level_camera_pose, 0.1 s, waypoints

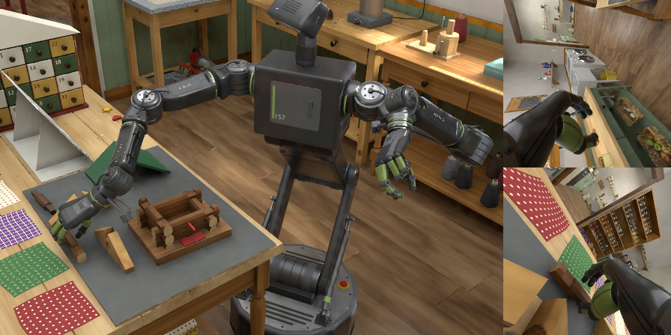R -505 1003 1200, -40 90 18, -73 -19 -65, 34, tips 15 22 125, 24 71 126, 6 71 125, -10 40 66, -21 39 60. L 360 738 1061, 42 71 -57, 81 0 59, 35, tips 15 -22 124, 24 -72 126, 6 -72 125, -10 -40 66, -21 -39 59. Base. Camera 1049, 0 54 84, 100 0 0
R374751550460590518427481435034t500500500i500500500m500500500r500500500l500500500 L590685515542571443581500559035t500500500i500500500m500500500r500500500l500500500 B500500500

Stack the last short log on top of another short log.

R374755550461590519426481435034t500499500 L590685515541571443581500558036m501499500
